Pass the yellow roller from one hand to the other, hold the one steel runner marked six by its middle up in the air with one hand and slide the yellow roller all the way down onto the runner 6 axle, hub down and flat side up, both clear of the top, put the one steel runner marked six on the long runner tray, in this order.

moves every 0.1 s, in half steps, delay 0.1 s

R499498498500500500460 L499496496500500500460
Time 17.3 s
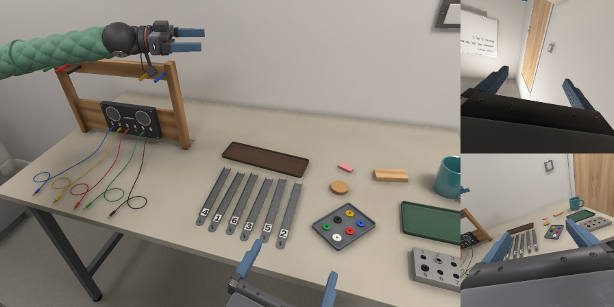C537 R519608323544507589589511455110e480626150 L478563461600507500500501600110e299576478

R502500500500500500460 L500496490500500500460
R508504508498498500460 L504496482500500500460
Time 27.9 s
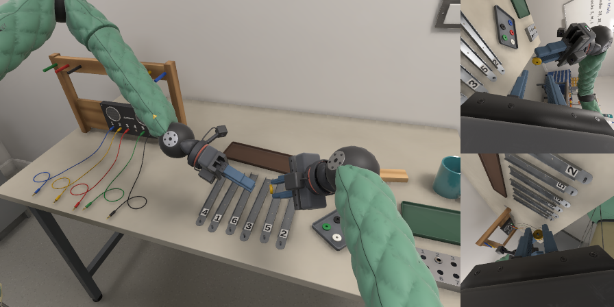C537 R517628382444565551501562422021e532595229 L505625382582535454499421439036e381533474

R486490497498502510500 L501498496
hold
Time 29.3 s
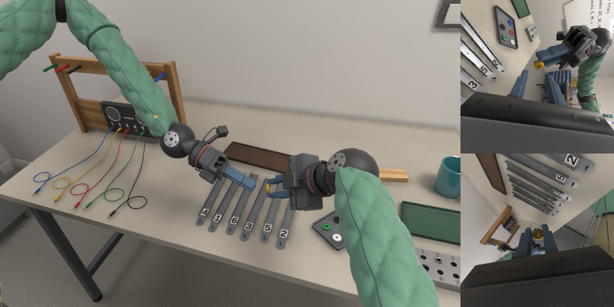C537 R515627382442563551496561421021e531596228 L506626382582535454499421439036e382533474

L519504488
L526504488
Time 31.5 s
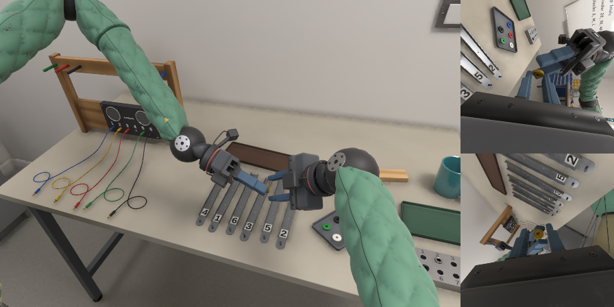C537 R515627382442563551496561421036e531596228 L512627380582535456501421439021e390531470

R537474482500498498500
R546468478499494496500 L497496497
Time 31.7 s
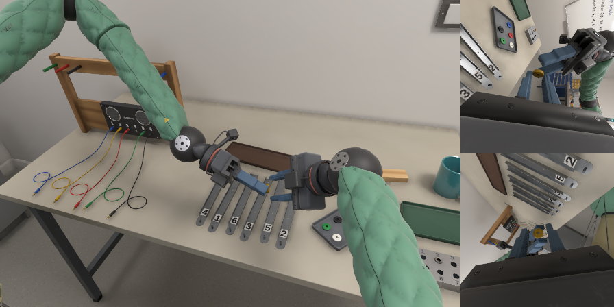C537 R517626381441563551496561421036e532595227 L512627380582535456501421439021e390531470

R527482492494484490500 L491494502
R497502514489474485500 L482490508
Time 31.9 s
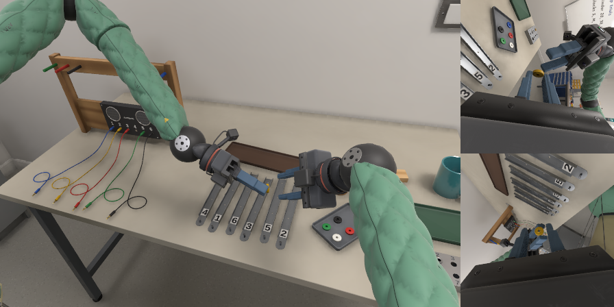C537 R522623379442564550498561421036e532593226 L512627380582535456501421439021e390531470

R474516533486468480500 L462484520496498501500
R467518537486468480500e506480596 L446480530491492504500
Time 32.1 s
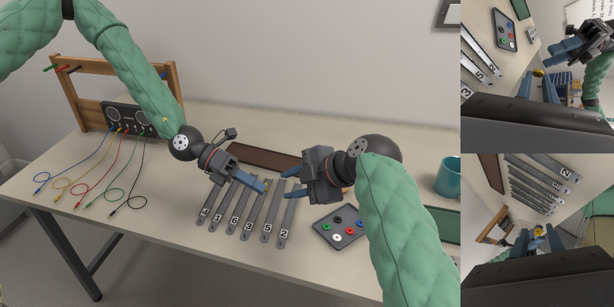C537 R522623380440568543508558419036e533591232 L511626380582535456501421439021e388531471

R463520536488468481500e504476597 L436480536484484507500
R465518535488468481500 L434480538479478509500
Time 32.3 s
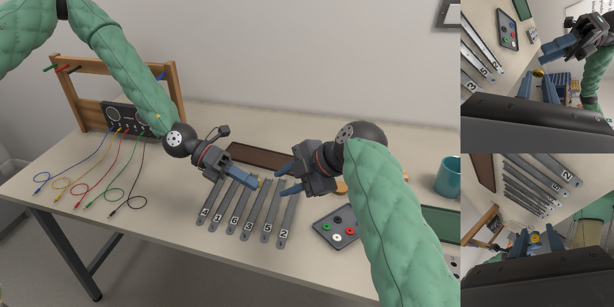C537 R520626384441574533521553418036e534589240 L506625383583535457503419441021e382531473

R468520531488468481500 L438486537477476511500
R470520532486466480500 L440486537477476511500
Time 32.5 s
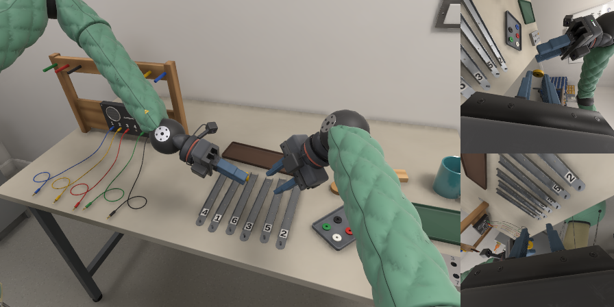C537 R515628388444580520537546419036e534585253 L498623389585535462512415450021e369530476

R472520532488466481500 L440488537477476511500
R471518534488468481500 L442488536477476511500
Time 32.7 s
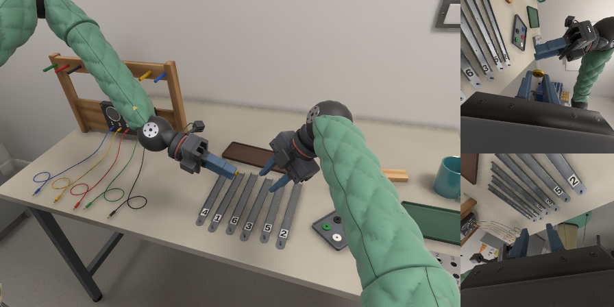C537 R513630391446583512547541422036e533584258 L493622392587535465518412456021e365530477

R469518534489468479500e483478599 L447490533479478511500
R470518532489468479500e479476598 L452490528481480510500e438518510
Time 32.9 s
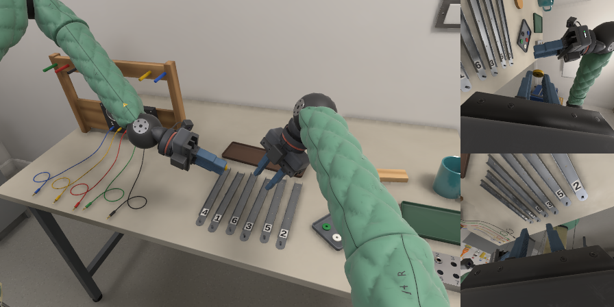C537 R510632395451587502558535426036e532582267 L487621396588536470525409466021e357530479

R472516532488468481500e476480595 L462490522484484508500e444526509
R473518535488468481500e471484598 L469492517488488505500e455528508
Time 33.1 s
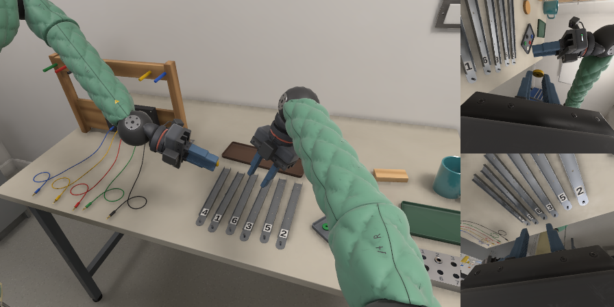C537 R507634399458590493568527432036e531579275 L482620400589537473531408474021e350531479

R473516535488468481500 L481494510493492504500e474520506
R474516533488468481500 L488496505495494503500
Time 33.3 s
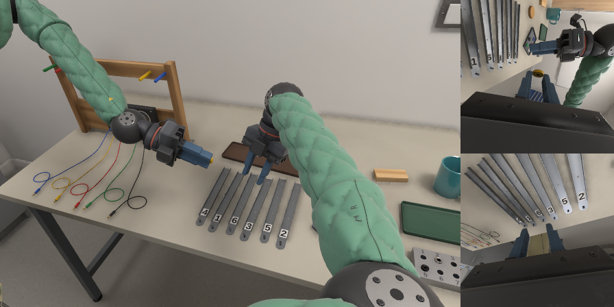C537 R504637402465592485577519440036e528576284 L479620402589538476534408480021e344533480

R476518531490470481500 L494496499
R479518526492474484500 L497496497
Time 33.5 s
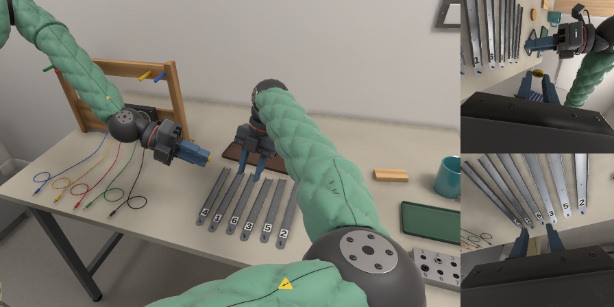C537 R502639406473594477585512448036e526574293 L477620403589539477535408483021e342534481

R483520521493480486500
R489524514494486490500
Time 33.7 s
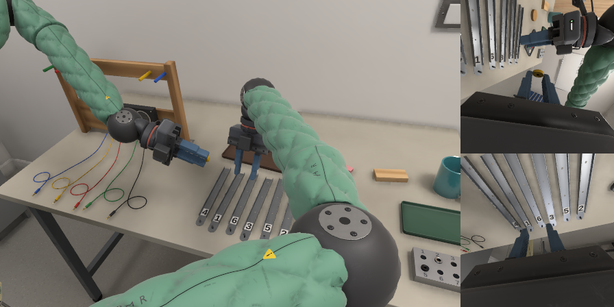C537 R499641410483594471591504458036e522573302 L477620403589539477535408483021e341534481

R492524506497492495500
R498518500
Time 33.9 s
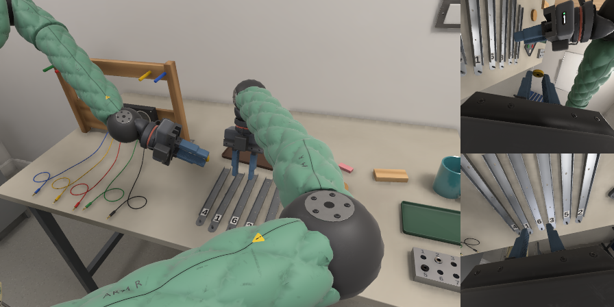C537 R498644411486594468592500461036e521573304 L477620403589539477535408483021e342534481

hold
R499500498
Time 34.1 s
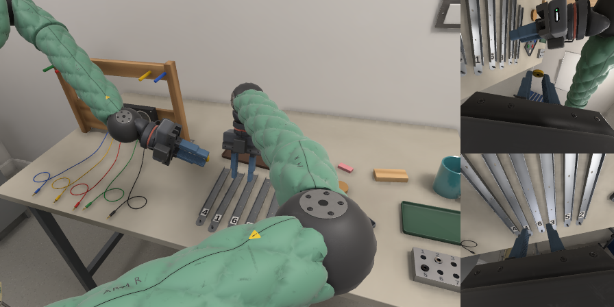C537 R498646412487594468593500463036e520574305 L477620403589539477535408483021e342534481

hold
hold
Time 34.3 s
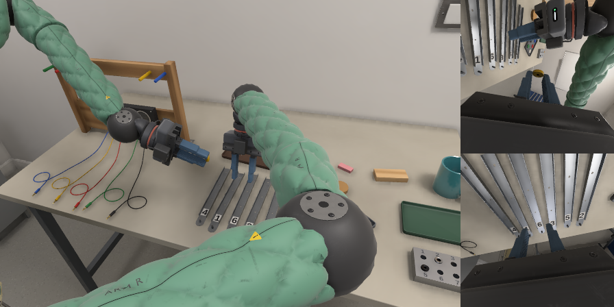C537 R498646412487594468593500463036e520575305 L477620403589539477535408483021e342534481

hold
hold
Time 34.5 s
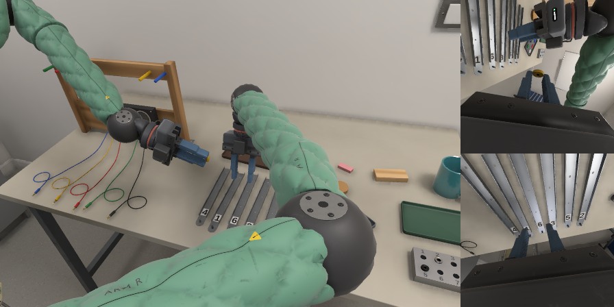C537 R498646412487594468593500463036e520575305 L477620403589539477535408483021e341534481

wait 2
R501496496
L501496496
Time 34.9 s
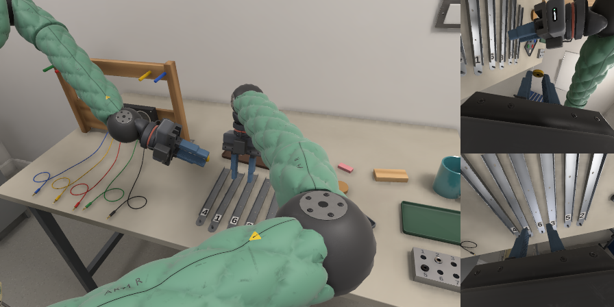C537 R498646412487594468593500462036e520575305 L477620403589539477535408483021e342534481

hold
R499498496
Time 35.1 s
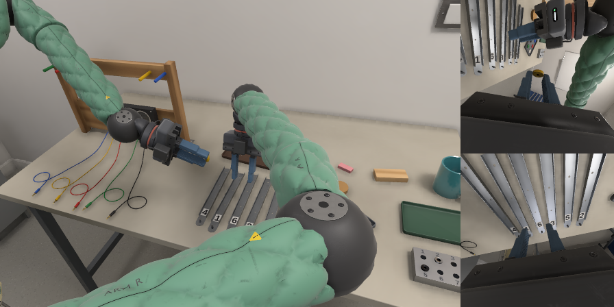C537 R498646412487594468593500462036e520575304 L477620403589539477535408483021e342534481

hold
hold
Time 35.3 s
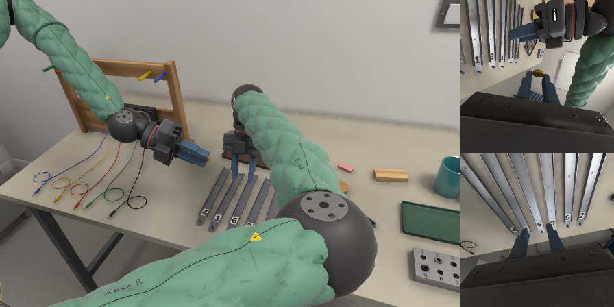C537 R498646412487594468593500462036e520575304 L477620403589539477535408483021e342534481

R499506498500500500497
R499518498500498500500e490516516
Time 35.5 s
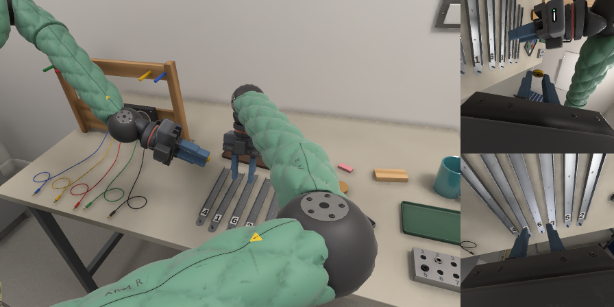C537 R498647411487594468593500462036e520575304 L477620403589539477535408483021e342534481

R497540497500496500500e490526518
R494554499502496499500e488534516
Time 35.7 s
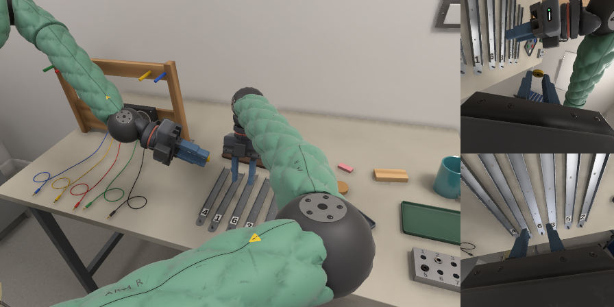C537 R498649411487594468593500463033e520576305 L477619403589539477535408483021e342534481

R494560499502496499500e488538518
R497550497
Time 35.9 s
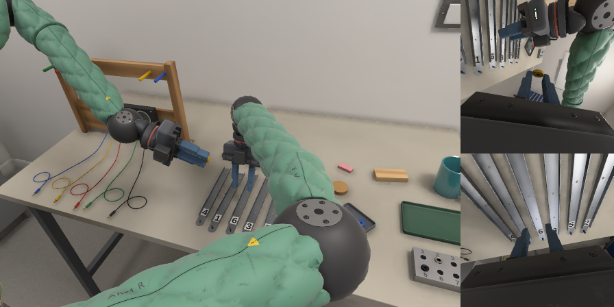C537 R498656412488594468594500465033e520579305 L477619403589539477535408483021e342534480

R497550495500498500500
R499538498
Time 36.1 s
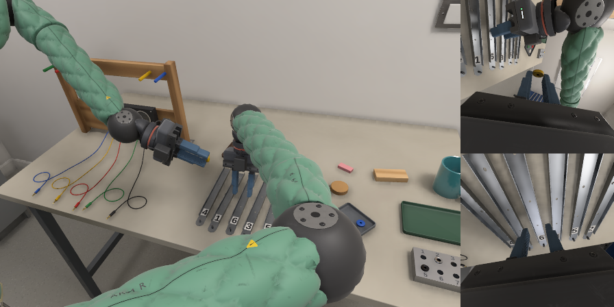C537 R498662412489594468594500465033e519581306 L477620403589539477535408483021e342534480

R499530498
R500518498
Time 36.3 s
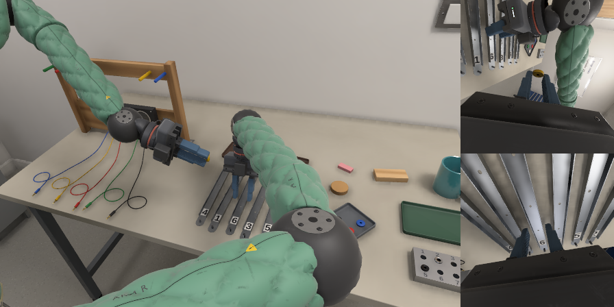C537 R497666412488594468594500466033e518584306 L477619403589539477535408483021e342534480

R500506498
hold
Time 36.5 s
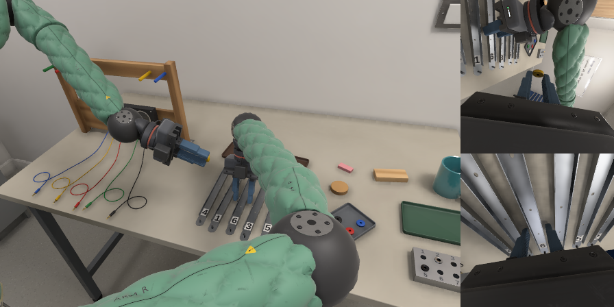C537 R498667412489594468594500466033e518585306 L477620403589539477535408483021e342534480

hold
R499498498500500500467
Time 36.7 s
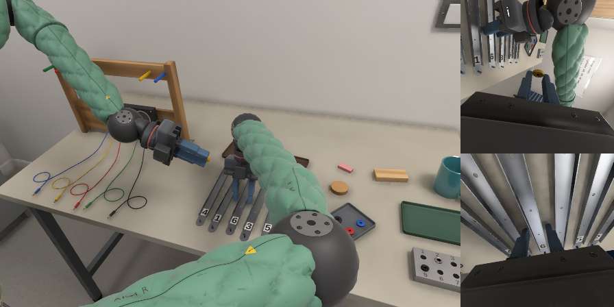C537 R497668412489594468594500466033e518586307 L477619403589539477535408483021e342534480

hold
hold
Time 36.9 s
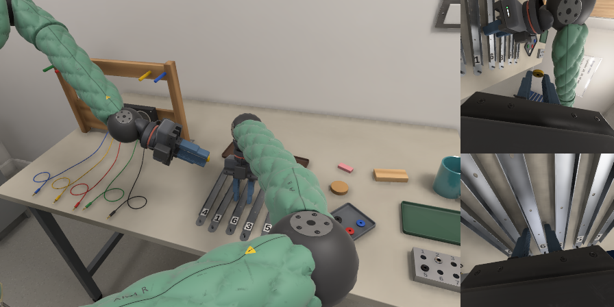C537 R497668412489594468594500466023e518586307 L477619403589539477535408483021e342534480

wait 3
R499486496 L500498498496496501500
R501474496 L502498499493492504500
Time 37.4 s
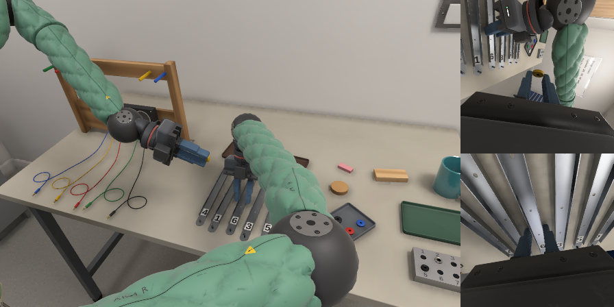C537 R497668412489594468594500466023e518586307 L477620403589539477535408483021e342534480

R500452498e498478510 L502498499488488505500
R503434497500504500500 L505496497486484507500
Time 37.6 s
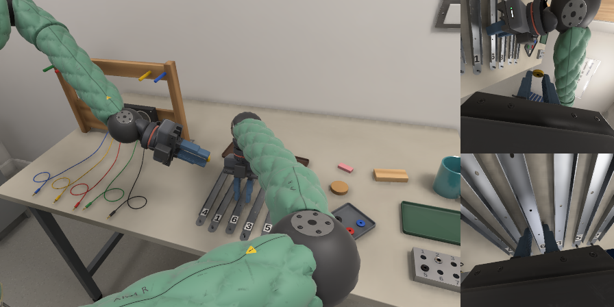C537 R498665412489594468594500466023e519583306 L478620403589540479538408487021e343533480

R513424497500514500500 L506498499482480508500
R523430497500522500500 L508498500479476511500
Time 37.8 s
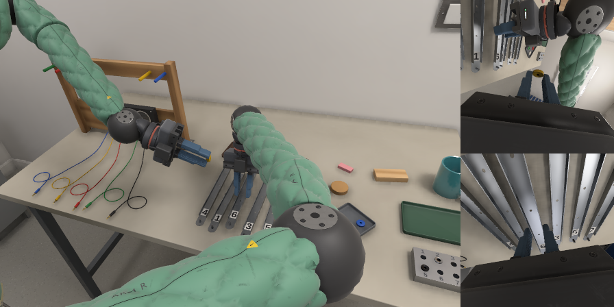C537 R498660412488594468594500465023e519581306 L478620403590540481540409493021e344533480

R531446497500530500500 L508498500476474513500
R533462498500536500500e503494497 L508498500474474512500
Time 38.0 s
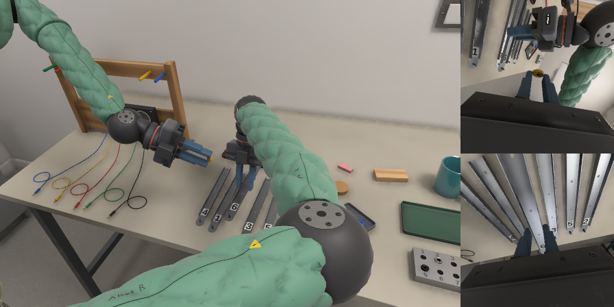C537 R500653411486594469591500458023e520578304 L479620404589543485543410504021e346532480

R538474497500538500500e502498490 L508500500474474512500
R537474499502538500500e503498497 L508500502474474512500
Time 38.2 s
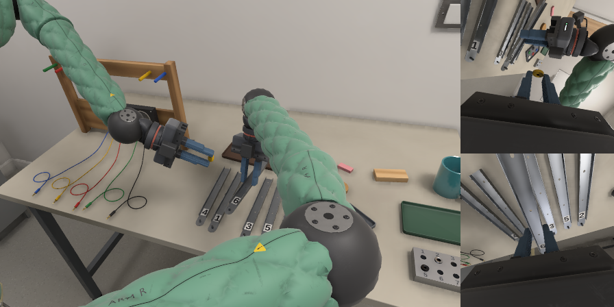C537 R504649411482594471585500447023e521577302 L480620404588546490547413516021e349530479

R537472499502538500500 L508498500474474512500e527510500
R538474497500538500500 L506502499474472512500e515528506
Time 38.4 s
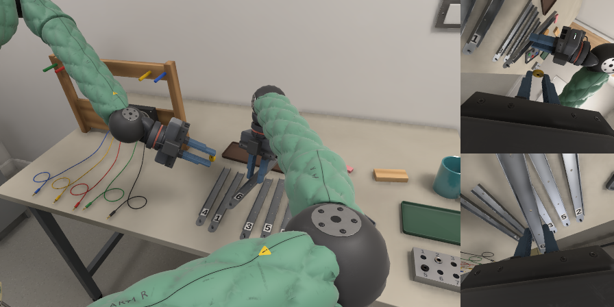C537 R508646412478594474577500436023e522575300 L481620404587549493549417528021e352528479

R542468497500538500500 L506496499475472511500e515528508
R539470499500538500500 L506498499474474512500e515530508
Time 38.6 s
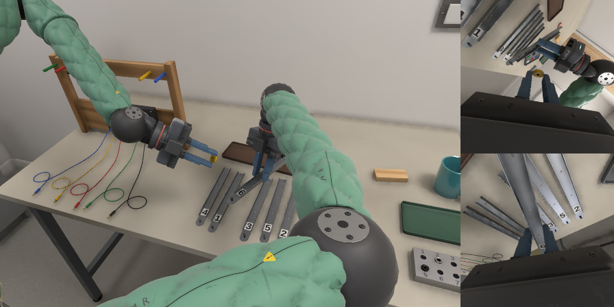C537 R512644411475594477567500426023e523575298 L482621404585552497549423540021e353531479

R537474499500538500500 L509500498474474512500
R537474499500538500500 L508500500474474512500e520524503
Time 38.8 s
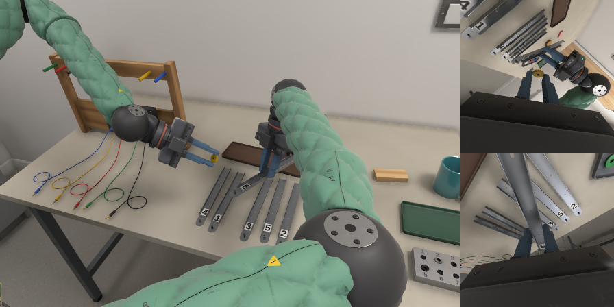C537 R516641412472594481557500418023e524574296 L483621405583556500548429552021e354533480

R535476498502534500500 L507500497477474511500e517530506
R531476497502530500500 L506500499474474512500
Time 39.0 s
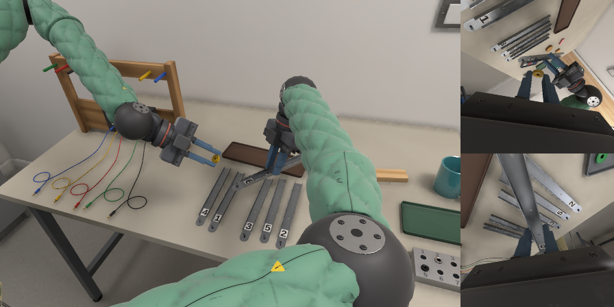C537 R520639412469594484545500410023e525573294 L484621405580560502546437563021e355535480

R523480497500522500500 L506500499474474512500
R517486498500518500500 L507500497474474512500
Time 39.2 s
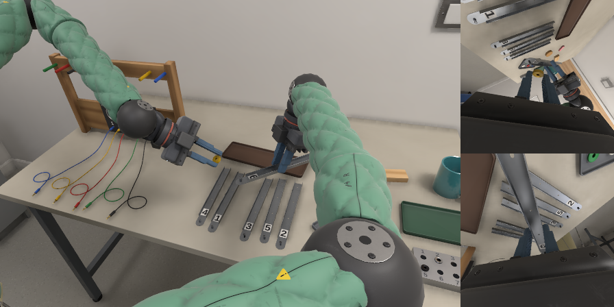C537 R524637412468594489534500406023e526573292 L484622405577564504542445572021e356537480

R513490499500514500500 L507500497474474512500
R509490498500510498500 L507500497474472512500
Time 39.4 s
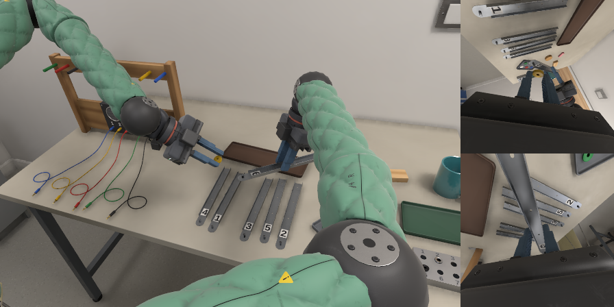C537 R525636412467594490528500404023e526572291 L485622405574568505537454580021e358536480

L505500497474474512500
R501494496 L505498497476474513500
